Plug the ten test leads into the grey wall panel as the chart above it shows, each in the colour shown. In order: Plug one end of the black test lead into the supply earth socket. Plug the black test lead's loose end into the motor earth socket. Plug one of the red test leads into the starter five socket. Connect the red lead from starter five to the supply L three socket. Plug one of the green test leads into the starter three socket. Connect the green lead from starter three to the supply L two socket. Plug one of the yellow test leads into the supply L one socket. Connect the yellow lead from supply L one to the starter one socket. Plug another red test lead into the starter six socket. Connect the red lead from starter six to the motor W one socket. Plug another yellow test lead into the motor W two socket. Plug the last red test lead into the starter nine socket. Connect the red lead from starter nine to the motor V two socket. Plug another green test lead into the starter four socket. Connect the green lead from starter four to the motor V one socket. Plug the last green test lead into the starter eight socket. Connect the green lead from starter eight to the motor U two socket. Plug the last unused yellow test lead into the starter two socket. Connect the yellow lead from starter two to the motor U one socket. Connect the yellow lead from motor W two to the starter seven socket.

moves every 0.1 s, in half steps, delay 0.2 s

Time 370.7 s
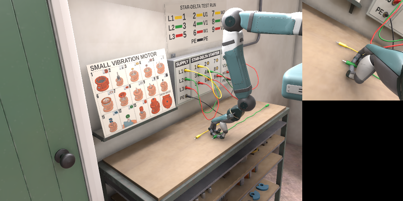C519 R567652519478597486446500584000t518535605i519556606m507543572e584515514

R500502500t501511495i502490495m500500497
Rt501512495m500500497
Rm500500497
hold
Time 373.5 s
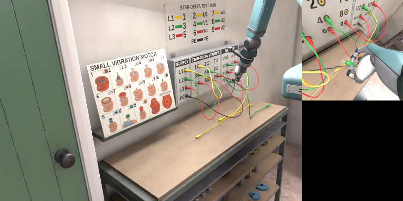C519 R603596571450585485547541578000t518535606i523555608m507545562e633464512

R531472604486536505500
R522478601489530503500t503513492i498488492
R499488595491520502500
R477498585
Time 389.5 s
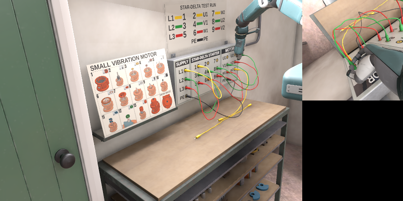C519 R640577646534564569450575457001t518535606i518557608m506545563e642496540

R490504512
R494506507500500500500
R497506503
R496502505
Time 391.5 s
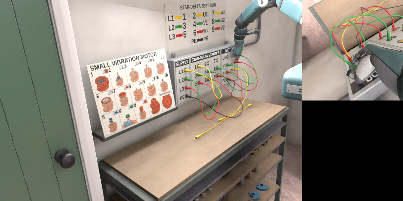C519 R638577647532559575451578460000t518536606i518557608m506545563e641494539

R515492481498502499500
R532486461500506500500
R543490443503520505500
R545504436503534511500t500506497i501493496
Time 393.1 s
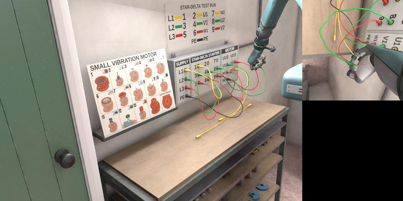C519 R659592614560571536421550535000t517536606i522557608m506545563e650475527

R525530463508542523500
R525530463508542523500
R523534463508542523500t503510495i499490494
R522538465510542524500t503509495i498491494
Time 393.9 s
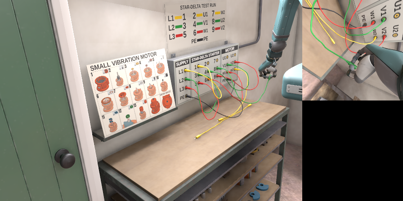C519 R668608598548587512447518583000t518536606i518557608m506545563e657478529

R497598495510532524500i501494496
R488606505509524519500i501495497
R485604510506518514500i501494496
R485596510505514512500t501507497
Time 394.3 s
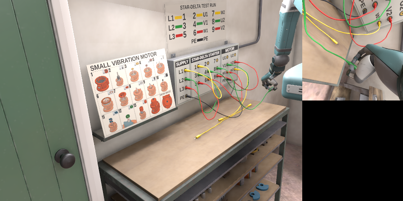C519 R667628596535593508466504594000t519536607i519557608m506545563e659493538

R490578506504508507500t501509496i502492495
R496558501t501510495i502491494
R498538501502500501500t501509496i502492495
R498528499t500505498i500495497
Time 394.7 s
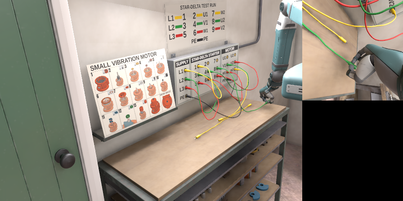C519 R665646597530595508473500596000t519536606i519557608m506545563e659509544

R498518499
R498514499t500503498i500496497
Rt501501499i501498499
Rt501499500i501501500
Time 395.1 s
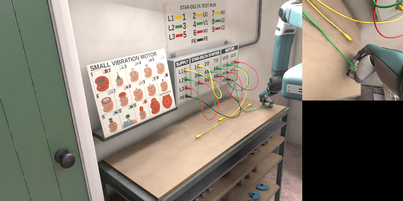C519 R665650598529595509473500596000t518535606i518557607m506545563e659513545

Rt501497501i501503501
Rt500495501i500505500
Rt499490500i499511500m500499505
Rt499493500i498508500m500498507
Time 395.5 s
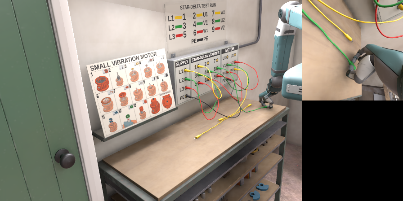C519 R665650597529595509473500596005t519532607i519560608m506545563e659514545

Rt499497499m500499507
Ri499500500m500500506
Rm500501504
R500498500m500501503
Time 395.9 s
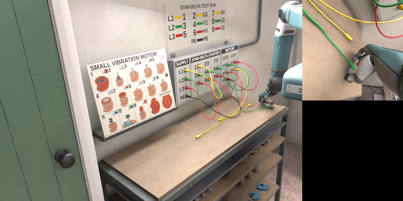C519 R665650598529595509473500596014t518526606i517568608m506543572e659514545

R500490500
R500482500
R500470500
R501466498
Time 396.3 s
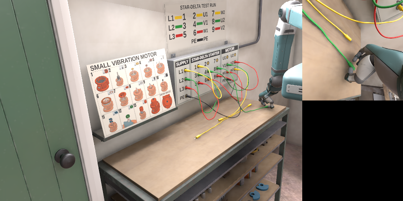C519 R665648598529595509473500596014t517526606i517567608m506544574e659512545

R500468500
R500474500
R500482500
R500488500
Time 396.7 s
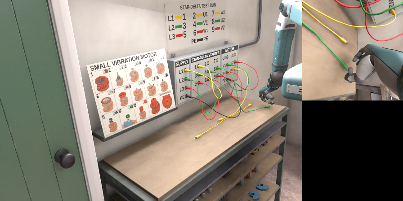C519 R665642597529595509473500596014t517526606i517567608m506544574e658506543

R500494500
hold
hold
hold
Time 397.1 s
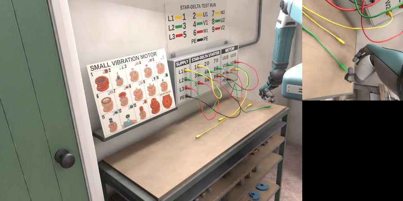C519 R665640598529595509473500596014t517526606i517567608m506544574e658504543

R501502498t500502500i500498500
Ri500498499
Rt500506499i501494498m500500498
Rt500501499i500498499m500499500
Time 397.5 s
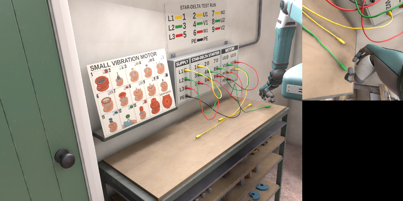C519 R665641597529595509473500596012t518528606i517566607m506544574e658504543

Rt500505498i501494498m500500498
Rt500499500i500499500m500500501
R500504500t500499502i500502502
R500526500t500498502i499504502
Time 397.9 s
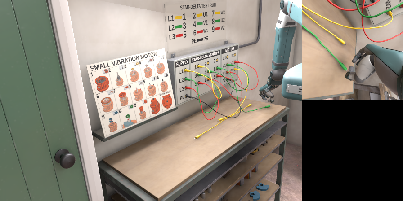C519 R665641597529595509473500596006t518532605i518561606m507544573e658504543

R500546500498500501500
R499546502
R500534500
R500522500
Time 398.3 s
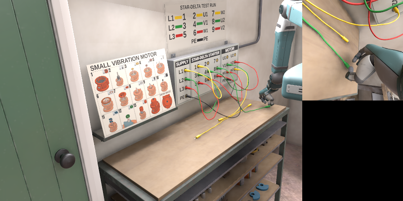C519 R665648597529595507473501596009t517530607i518565608m507544574e659511545

R500512500502500501500
R500506500
hold
hold
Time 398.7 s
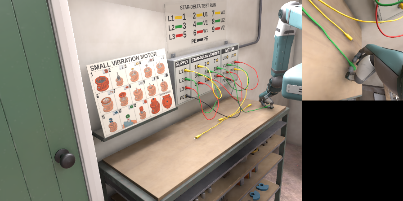C519 R665651597529595508473500596009t517530606i518564607m507544574e659514545

Rt500505500i500496501
hold
Ri500496501
Ri500495500
Rt500501500
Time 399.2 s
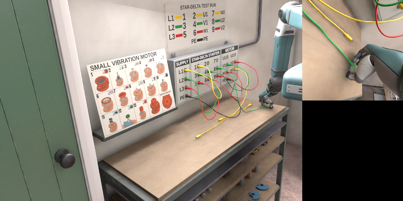C519 R665651598529595509473500596004t517534606i518562608m507544574e659514545

Rt500501500i500495500
Rt500498500i500500501
Rt501502498i501496498m500500499
Rt501508495i501492495m500500497
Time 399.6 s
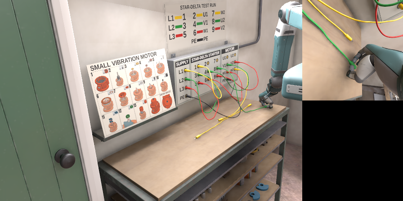C519 R665651598529595509473500596002t517535607i518559608m507544574e659514545

Rt501511494i502489494
Rm500500497
Rt501510496i502489495m500500497
Rm500500497
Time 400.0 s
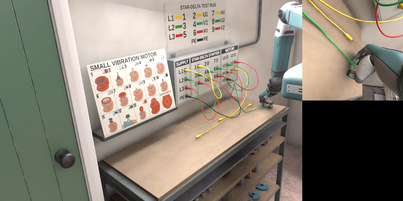C519 R665651598529595508473500596000t518536605i518558606m507544571e659514545

Rm500500497
Rt501510495i502488494m500500497
hold
Rm500500497
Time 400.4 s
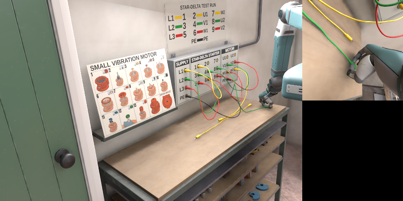C519 R665651598529595509473500596000t518536605i518558607m507544567e659514545

R501502498
R501496496
R501484496m500501498
R503456497t501509495i502490494
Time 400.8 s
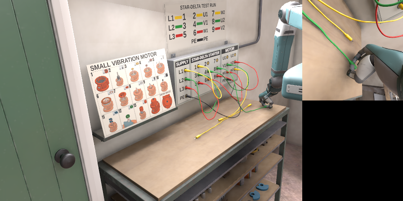C519 R665651598529595508473500596000t518536605i518558607m507544564e659514545

R506432493499500498500t500505498i501494497m500501499
R516428486494492490500t500503498i501495497
R526436480490482483500
R525450486488472476500
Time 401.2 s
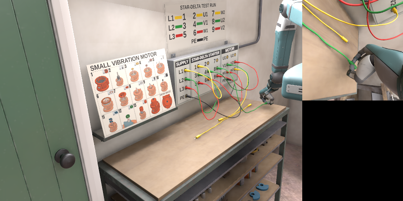C519 R666641596530595508472501596000t518536606i518558608m507545562e659502542

R518462495487464473500
R513470499485460473500
R512470501485460473500
R512468501484460475500
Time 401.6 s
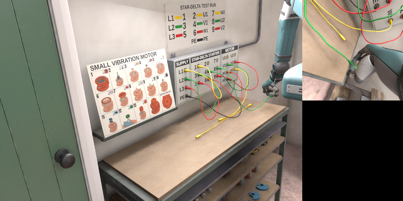C519 R671630594545589508453516587001t518535605i518557607m507545562e660493538

R512468501486460475500t500504499
R512468501486460475500
R513470499486458477500
R515468500486458477500
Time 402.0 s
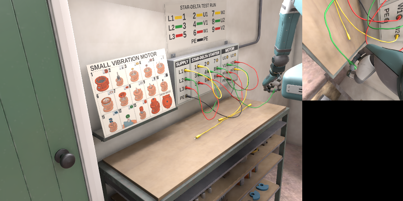C519 R673624594558580514435535568001t518535605i518557607m507545562e659488535

R515470500486458477500
R513468499485458479500
R512466501485458479500
R509462507486456482500
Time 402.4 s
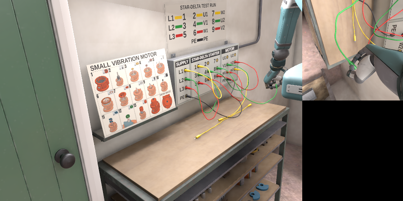C519 R676617595564572526425552541001t517535606i518557607m507545562e659483532

R503460513488456482500
R494454523488456484500
R487446534488454484500
R475440547489454487500
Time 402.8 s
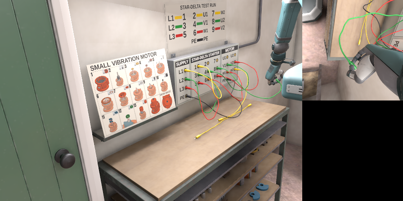C519 R677608597563567540425565511001t517535606i518557607m507545562e658478529

R463434558491456489500t501505499i501494497
R452432568492462492500t501506498
R445434572494466492500t501507497i502492496
R442434575495470495500t501508497i502491495
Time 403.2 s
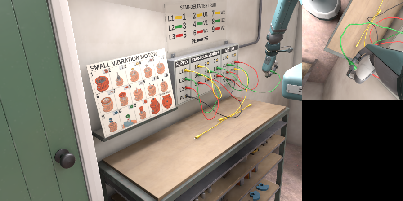C519 R671595608554565554433572482001t518535606i518557608m507545562e654476527

R442436575497472495500t501509496i502490494
R440444575497476495500t501510495i502489493
R440454575499478496500t501512494i502488492
R441472573499482498500
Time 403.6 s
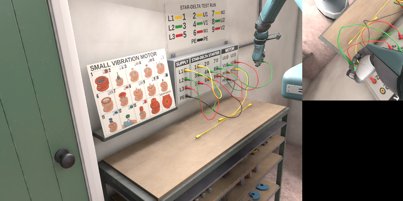C519 R658581624544564563442573465000t518536606i520557608m507545562e649479530

R442488569501486498500i499488492
R451500557500490500500
R464504542500492500500
R476504529
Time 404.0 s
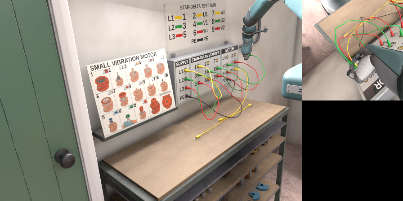C519 R645576640537565567448574458000t518536606i519557608m507545562e644491537

R482504520502498501500t501508497i500490494
R491502510t501504499i500494496
R497500503
hold
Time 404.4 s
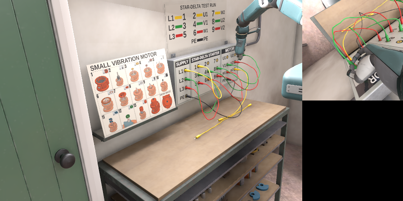C519 R640577645535565568449574456000t518536606i518557608m507545562e642497540

hold
hold
hold
hold
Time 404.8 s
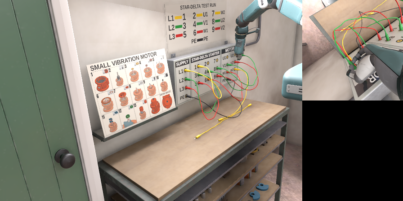C519 R640577645535565568449574456000t518536607i519557608m507545562e642497540

hold
hold
hold
hold
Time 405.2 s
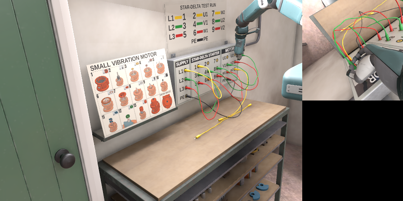C519 R640577645535565568449574456000t518536607i519557608m507545562e642497540

hold
hold
hold
hold
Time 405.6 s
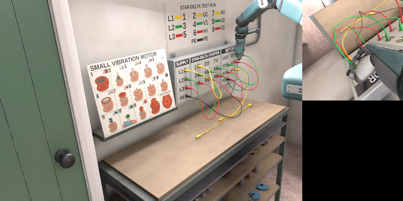C519 R640577645535565568449574456000t518536607i519557608m507545562e642497540

hold
hold
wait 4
R496500507501494498500
R492502514501490498500
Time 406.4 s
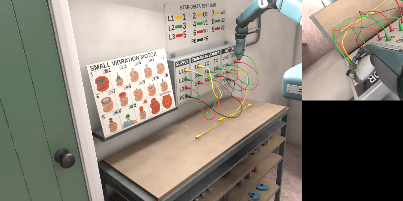C519 R640577645535565568449574456000t518536607i519557608m507545562e642497540

R492502514499492498500
R493502511499494498500
R494504507
R495506505
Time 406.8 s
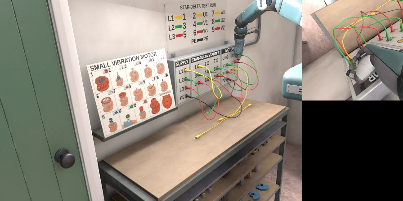C519 R639578648533564569452574453000t518536607i519557608m507545562e641501542

R495504505
hold
R495500503
R495498503502498501500
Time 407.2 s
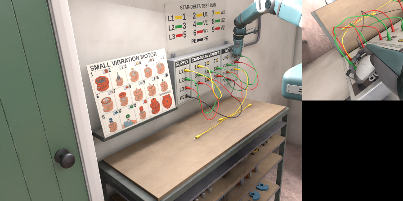C519 R638578649532564570453574453000t518536607i519557608m507545562e641503542

R495496503
R494492500t499506497i501493496
R492492498502498501500t499507496i501492495
R492492498t500509496i502491495
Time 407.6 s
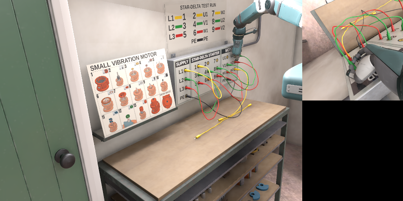C519 R637578649531564570453575453000t519535607i519557607m507545562e641502542

Rt500510495i502490494
Rt500511494i502488493
Rt500512493i502487492
R498498501
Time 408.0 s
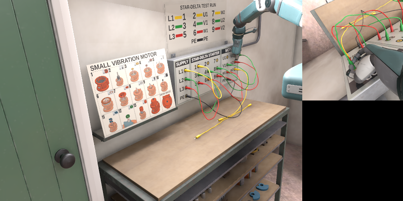C519 R636577649531563571453575453000t519536607i519557608m507545562e640501541

Rt499513493
hold
hold
R498500501t500516491i501486490
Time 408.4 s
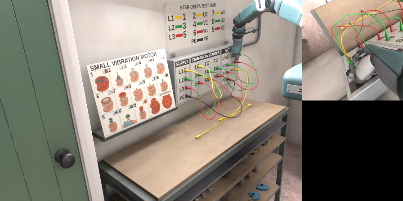C519 R636577649531563571453575453000t519535607i520557608m507545562e640501542

R495502505t502523485i504479484m500500501
R492500508t502525482i504477481
R488498513t502526482
R488496515500498500500
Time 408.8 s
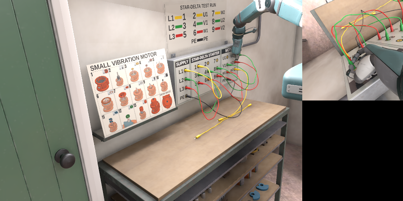C519 R636577649531563571453575453000t519536607i519557608m507545563e640502542

R488494515m500500499
R486494515
R486494515
R486492513
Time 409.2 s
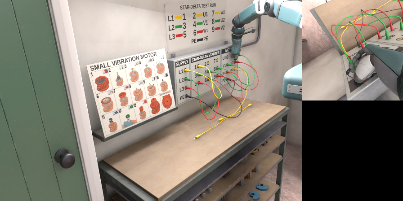C519 R636577651530564571454575452000t521538606i519557608m507545563e640506543

hold
R492492508
hold
hold
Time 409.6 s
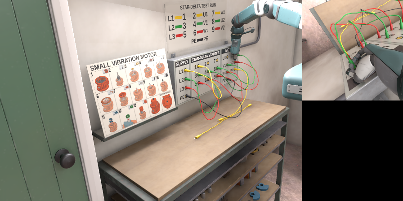C519 R635577651530564571454575452000t521538606i519557608m507545562e639507544

R497496503t500519487i504480486
R500496500t500507496i501492496
R500498500t500499500i500501500
R498498499t500497500i500503500
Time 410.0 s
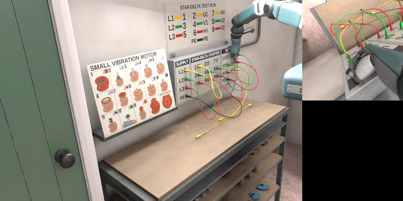C519 R635577651530563571454575452000t521538606i519557608m507545562e640506543

Rt500495502i500505500
R501500502t498490500i499509499m500499505
Rt497492500i499507499
Rt497496499i499503499m500499510
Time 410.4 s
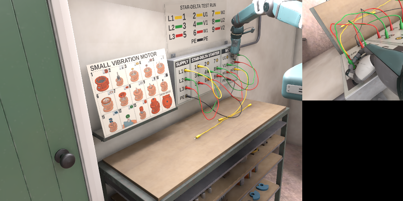C519 R634577651530563571454575453005t521533607i518562609m507545562e640505543

R501498498m499500508
R499494489m499501508
R501488475m499501506
R519482447500504500500m500500501
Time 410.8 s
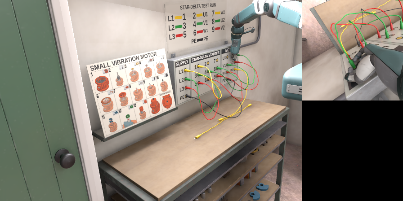C519 R635576651530563571454575453013t517527606i517567607m506544574e640504542

R535478418500508500500
R528482398501516504500
R505490391502526509500t500501500m500500499
R471500394502536515500t500505499i501495499m500500498
